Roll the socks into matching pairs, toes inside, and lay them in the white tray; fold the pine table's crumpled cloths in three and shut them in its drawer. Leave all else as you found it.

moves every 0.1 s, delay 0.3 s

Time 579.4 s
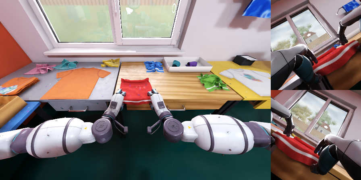C542 R523615355487564575489423563043t522525653i530588655m506589654e644575272 L477615355513565575488576436043t522475654i530413655m506411654e353588272 E500542

R501497498t499505500i500494500m500495500 L500497498t500495500i500506500m500505500
R500498498t500505500i500494500m500495500 L500497498t500496500i500504500m500505500
R500498498t500505500i500494500m500495500 L500497498t500496500i500504500m500505500e498496501
R501498498t500505500i500494500m500495500 L499498498t500495500i500505500m500505500e498496501
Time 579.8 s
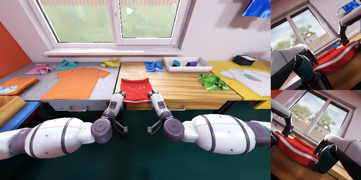C542 R523614354487564576489423563033t522529653i530581655m506583655e644574272 L477614354513565575488576436030t521469653i530421654m506417654e353588272 E500542

R501498498t500505500i500494500m500495500 L499498497t500495500i500505500m500505500
R500498498t500506500i500493500m500495500 L500499497t500495500i500505500m500505500
R500498497t500506500i500493500m500495500 L500499497t500495500i500505500m500505500
R501498497t500506500i500493500m500495500 L500499497t500495500i500505500m500505500
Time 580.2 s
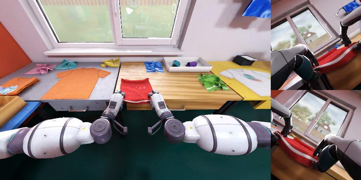C542 R523613353487564575489424563019t521535654i530573655m506576655e645574271 L477612353513565575488576436018t522464653i530427655m506424655e352586272 E500542

R501498497t500506500i500493499m500495500 Lt500495500i500506500m500505500
Rt500506500i500494499m500495500 L500498498t500495500i500506500m500505500
R500500499t500506500m500494500 Lt500495500i500506499m500505500
R500500499t500507499m500494500 Lt500494500m500506500
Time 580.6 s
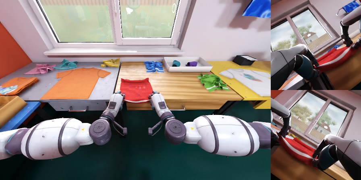C542 R524612352487564575489423563005t522542654i530566656m506570655e645574271 L477612352513565575488576436006t522458653i530433655m506430655e352586272 E500542

Rt500504499m500494500 L500500499t500497499m500506499
Rt500509497i500495498m500498498 Lt500492498i499505498m500503498
Rt501514496i500492497m500498498 Lt500487496i499509497m500504497
Rt501518494i499490496m501497497 Lt501482495i499511496m501505497
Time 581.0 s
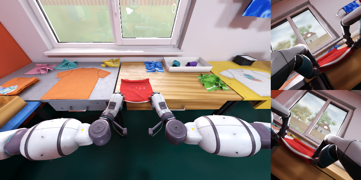C542 R524612351487564575489423563000t522544655i530563655m506564655e645574271 L477611352513565575488576436001t522457654i530436655m506434656e352586272 E500542

Rt501518495
hold
hold
hold
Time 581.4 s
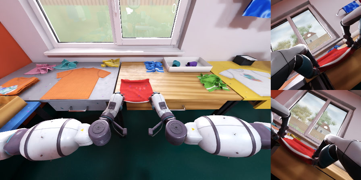C542 R524612351487564575489423563000t521544654i530562654m506562654e645574271 L477611352513565575488576436000t522456654i530437655m506436655e352586272 E500542

R500500500
R500499499499500500500t501513496i500495498m500502500 L500500500499500500500t500488496i499506498m500501499
R500499498498500500500t501496499i501515503m499516502 L500500499498500500500t500503499i500486503m499486501
R500498498498500499500t501480499i500530501m499527501 L500499498497500500500t499520499i500472500m500478500
R500499498498500499500t501474499i500534500m500529500 L500499498t500525499i500469499m500473500
R500499498498500500500m500519499 L500499498498500501500i500478497m500483499
